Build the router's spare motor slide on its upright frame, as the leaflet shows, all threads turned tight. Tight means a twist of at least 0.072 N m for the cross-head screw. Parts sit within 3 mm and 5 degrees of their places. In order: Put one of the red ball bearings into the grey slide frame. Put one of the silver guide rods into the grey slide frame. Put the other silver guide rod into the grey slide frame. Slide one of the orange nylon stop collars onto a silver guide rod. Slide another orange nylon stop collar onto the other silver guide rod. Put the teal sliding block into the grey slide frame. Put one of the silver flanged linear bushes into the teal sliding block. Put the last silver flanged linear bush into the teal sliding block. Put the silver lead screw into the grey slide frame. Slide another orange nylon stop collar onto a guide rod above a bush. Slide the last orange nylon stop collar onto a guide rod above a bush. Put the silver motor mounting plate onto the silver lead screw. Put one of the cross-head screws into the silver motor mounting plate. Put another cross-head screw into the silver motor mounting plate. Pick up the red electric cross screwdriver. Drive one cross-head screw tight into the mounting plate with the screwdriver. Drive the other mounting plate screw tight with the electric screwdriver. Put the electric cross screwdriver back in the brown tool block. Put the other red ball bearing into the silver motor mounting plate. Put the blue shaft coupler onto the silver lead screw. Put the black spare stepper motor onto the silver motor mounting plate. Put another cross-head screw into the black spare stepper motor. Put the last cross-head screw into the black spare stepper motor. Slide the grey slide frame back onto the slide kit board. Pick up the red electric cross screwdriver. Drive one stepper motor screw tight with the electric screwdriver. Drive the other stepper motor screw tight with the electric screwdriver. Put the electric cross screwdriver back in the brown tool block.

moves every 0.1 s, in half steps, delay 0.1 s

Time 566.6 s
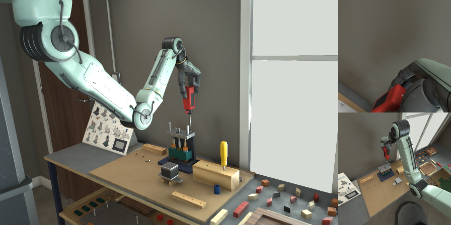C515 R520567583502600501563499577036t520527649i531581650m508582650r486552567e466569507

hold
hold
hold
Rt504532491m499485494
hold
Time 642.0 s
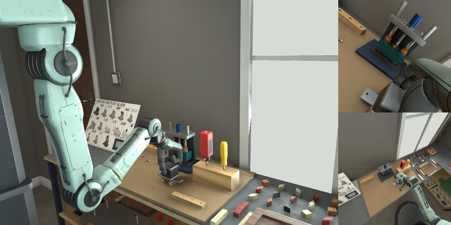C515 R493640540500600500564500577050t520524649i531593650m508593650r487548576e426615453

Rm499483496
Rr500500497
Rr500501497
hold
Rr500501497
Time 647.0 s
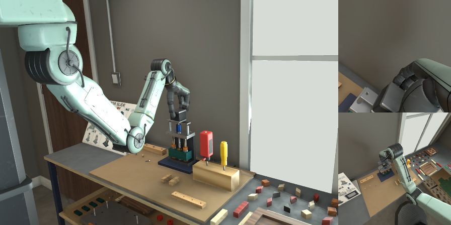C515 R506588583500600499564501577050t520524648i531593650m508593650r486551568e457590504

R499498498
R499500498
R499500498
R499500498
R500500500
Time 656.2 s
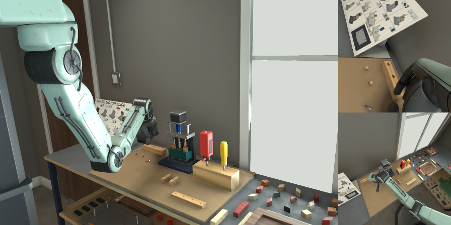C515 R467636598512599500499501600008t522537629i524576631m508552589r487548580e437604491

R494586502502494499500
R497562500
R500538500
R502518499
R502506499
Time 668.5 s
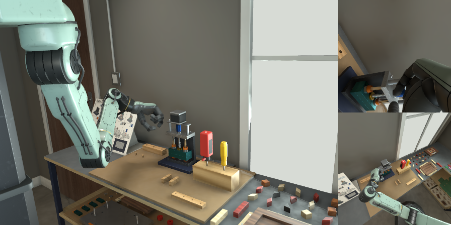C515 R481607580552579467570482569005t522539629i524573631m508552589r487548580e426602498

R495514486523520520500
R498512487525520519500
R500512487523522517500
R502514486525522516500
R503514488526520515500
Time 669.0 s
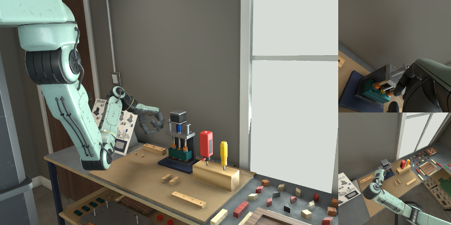C515 R479612577528594481587483547005t522539629i524573631m508552589r487548580e428604495

R504514489525520513500
R506514488525522513500
R506516488527522512500
R506516488528522511500
R506514488527522509500
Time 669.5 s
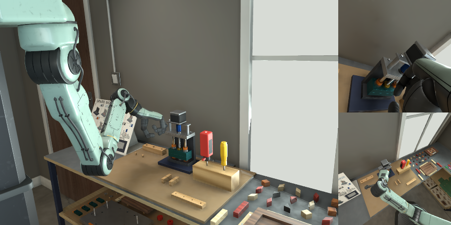C515 R479616575514599502596486524005t522539629i524573631m508552589r487548580e429607488

R506514488528522507500
R507516490526520505500
R506510495515512504500
hold
R500500500
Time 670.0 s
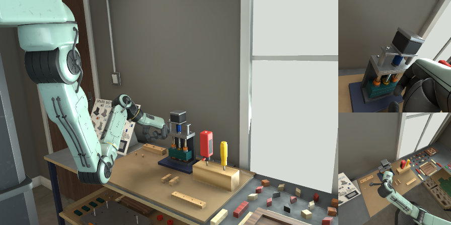C515 R481619573510597521599489505005t522539629i524573631m508552589r487548580e429609482

R498500501500500500500
hold
hold
hold
R502498499
Re502512506
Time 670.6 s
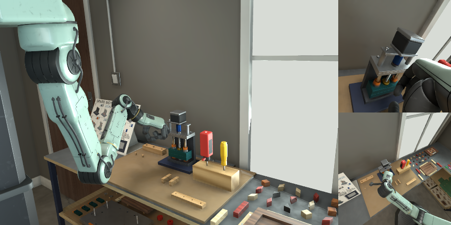C515 R481619573510597521599489505005t522539629i524573631m508552589r487548580e429609482

Re501520512
Re504524515
Re503524518
Re505526519
Re503528520
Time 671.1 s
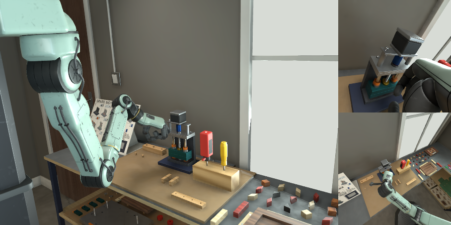C515 R481619573510597521599489505005t522539629i524573631m508552589r487548580e430614485

Re504530522
Re505530524
Re504530525
Re505528526
Re505528526
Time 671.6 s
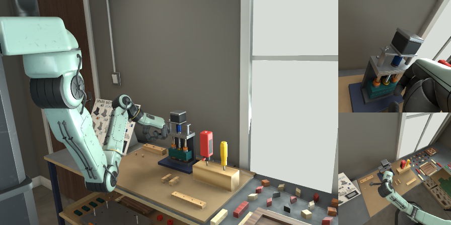C515 R481619573510597521599489505005t522539629i524573631m508552589r487548580e431624492

Re504526525
R500500500e503522520
Re503518518
Re502514513
R500502500e501510512
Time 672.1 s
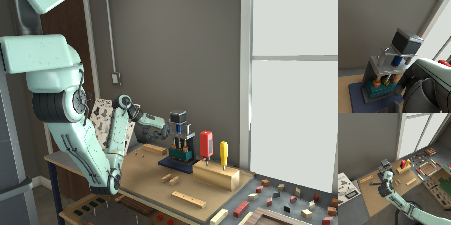C515 R481619573510597521599489505005t522539629i524573631m508552589r487548580e432629497

Re500508507
hold
hold
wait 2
Rt500499501i500502502m500500501
Rt500493508i499511511m499500510
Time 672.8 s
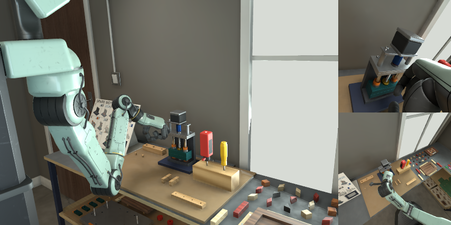C515 R481619573510597521599489505005t522539629i524574632m508552589r487548580e433631498

Rt500477518i498528518m498509534
Rt502459518i502538515m499541554
Rt500459509i505538505m501563545
Rt498475500i507521499m502555521
Rt496489498i506509499m502533504
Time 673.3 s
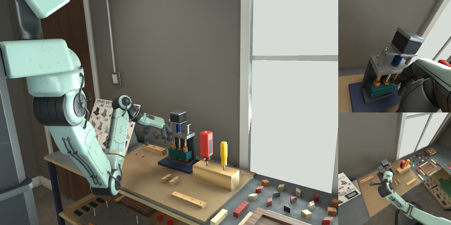C515 R481619573510597521599489505099t523494649i526621650m507603649r487548580e433631498

Rm500515500
Rm500507500
Rt500499500
hold
hold
R505506496513510500500
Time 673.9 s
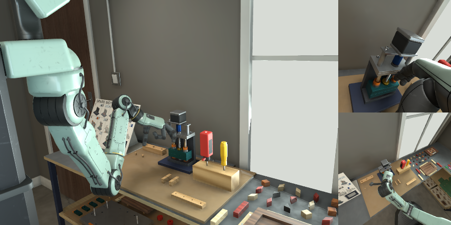C515 R481619573510597521599489505115t520487647i531625649m508625650r487548580e433631498

R510514493524520502500
R514518492528524504500
R515518494528524501500
R516518495527524499500
R516518498529524498500
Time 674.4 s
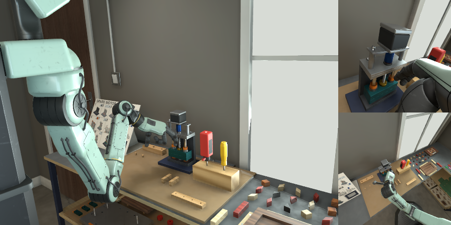C515 R484623573514591540598492484115t520487647i531625649m508625650r487548580e431635490

R519518498528524497500
R522518499526526495500
R523518500525526493500
R521518501525526493500
R518518501527526492500
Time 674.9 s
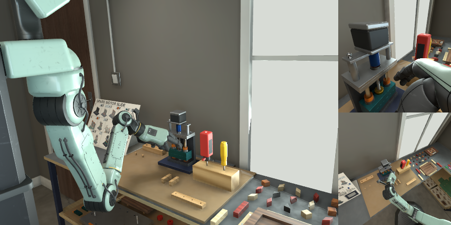C515 R491627573530577557591495459115t520487647i531625649m508626650r487548580e429638482

R518520501526524491500
R518520501523524490500
R520516503522522489500
R514512502516516491500
R508508501509512496500
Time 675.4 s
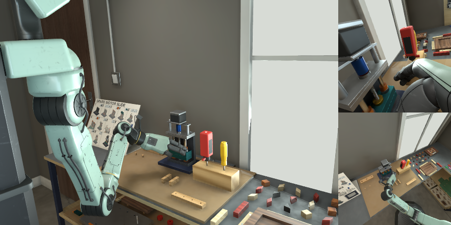C515 R496631574548561563580499440115t520487647i531625649m508626650r487548580e428640479

hold
hold
hold
R507508510
R516518518
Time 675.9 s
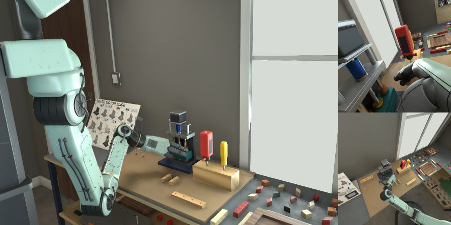C515 R498632574552557563577500436115t520487647i531625649m508626650r487548580e428639480

R519520521
R516516518
R514514515
R511512514
R511512514
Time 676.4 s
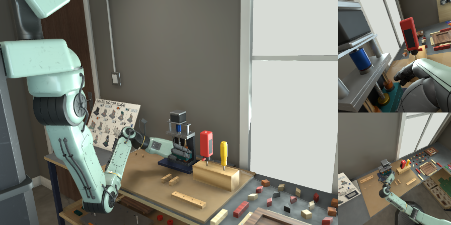C515 R502637579552558563577500436115t520487647i531625649m508626650r487548580e429638483

R510512513
R508506507
R504504502
Rt500503501
hold
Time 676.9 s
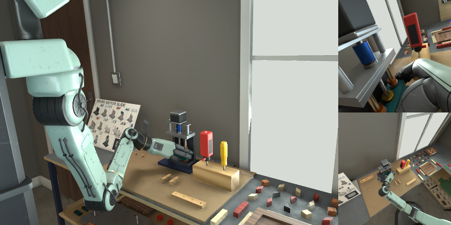C515 R504638582552557563577500436115t520485647i531626649m508626650r487548580e430638484

Ri499497501m500498500
Rt500502501m500495500
hold
Rm500495500
Rt500510503i500495501m500498500
Rt500522506i499489503m500492501r500500497
Rt500534506i499484504m500486501r500500496
Rt500536506i499483504m500484501
Rt500533505i499481504m500483500r500500497
Rt500529504m500482500r500500497
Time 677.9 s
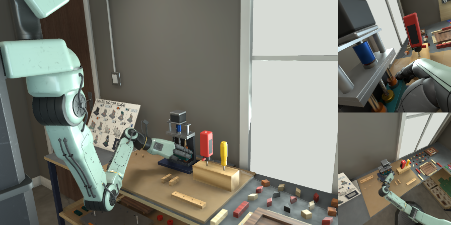C515 R503638582552557563577500436113t520491649i531624650m508622650r487548575e430638484

Rr500500497
Ri498481504r500501497
Rr500501497
hold
R497504500r500501497
R493504500
R490504500
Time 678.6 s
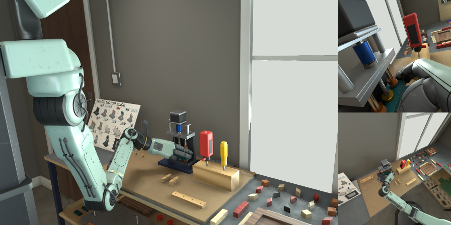C515 R503638582552557563577500436112t520491649i532623650m508622650r487550569e430638484

R487504500500500500500r500502499
R484504499
R482504499
R477504500t497525503i497479504m499481500
R476504501t498528503i497481504m499483500
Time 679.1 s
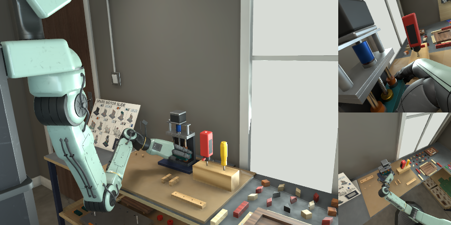C515 R502638582552557563577500436110t522495650i533625649m509623650r487552568e429638484

R476504501
hold
hold
hold
R490504497
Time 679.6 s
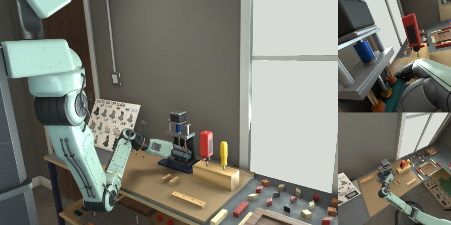C515 R501639582552557563577500437108t523499651i534628648m509627650r487552568e429638484

R498504497
R505504494
R510504493
R506506495t498525502i497481504m499482500
R506506495
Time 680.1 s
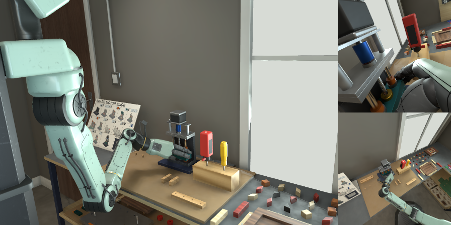C515 R502638581552557564577499437109t522495650i533624650m508623650r487552568e429638483

Ri498485504m500485501
hold
hold
hold
Rt496492498i501508497m500509499
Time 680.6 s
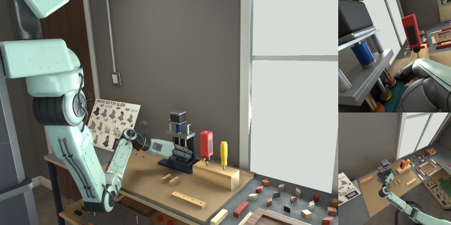C515 R503638581553557563577499436109t521494649i533623650m508622650r487552568e429638483

R503506500t495487496i502506498m501513498
Rm501513497
R501502502i501507497m500510498
Ri497505498m498504500
Rt501501500i495504498m497501500
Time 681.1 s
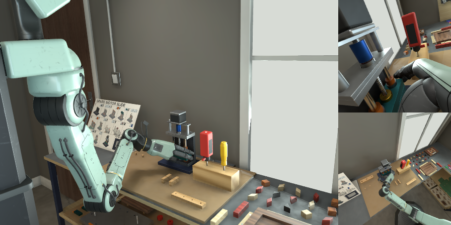C515 R503639581552557563577500436115t516481645i535632647m509637648r487552568e430638483

Ri495501500m497498501
hold
Ri498502499
Rt502501501
hold
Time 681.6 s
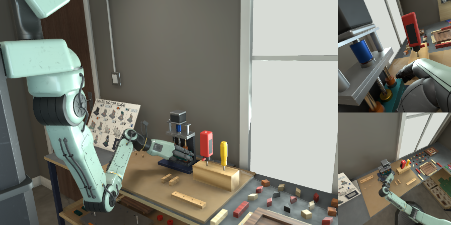C515 R503639581552557563577500436115t517482645i529634645m506636649r487552568e430638483

hold
hold
R493492490
R483484481
R475482471
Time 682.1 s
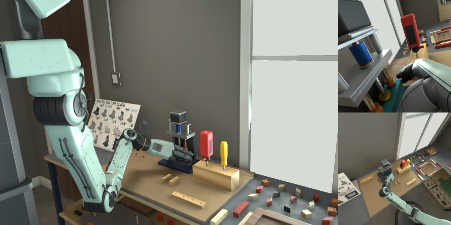C515 R501637579552557563577500436115t519483646i528635645m506636649r487552568e429639482

R471484465
R467484460
R465486457
R463486455
R466488458
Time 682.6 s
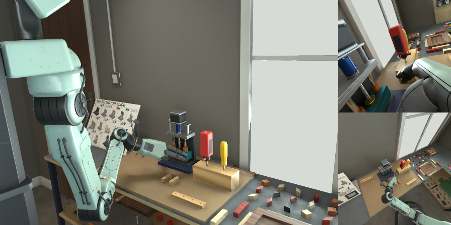C515 R492633567552557563577500436115t519483646i528635645m506636649r487552568e425642473

R479492476
hold
hold
hold
hold
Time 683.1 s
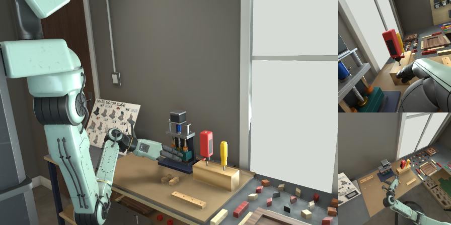C515 R489632564552557563577500436115t519483646i528635645m506636649r487552568e424642470

R499500498t519512504i501506497m500504499r500499501
Rt557546498i503517490m500517495r500494520
Rt571581477i504527481m500525491r497515561
Rt545603453i505526479m500532483r493575571
Rt496594447i503515486m500525483r491626522
